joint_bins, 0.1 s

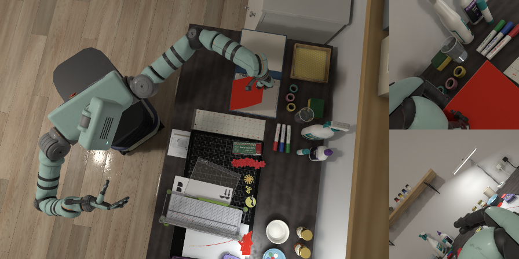R joints 54 59 5 134 -98 41 -99, 496 -94 228, -23 96 14, 97 24 0, 81, tips 13 -10 103, 18 89 104, 3 90 105. L joints 105 123 -63 79 125 -106 64, 478 637 159, -13 -14 -98, -69 -70 19, 0, tips 14 -33 104, 18 -41 105, 3 -41 105. Torso joints 26. Camera 594 212 1238, -12 8 -99, 58 82 0

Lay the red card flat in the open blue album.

128 128 128 128 128 128 128 255 128 128 128 128 128 128 128 128 128 124 117 123 110 126 136 117 0 128 128 128 128 128 128 128 128 128 128
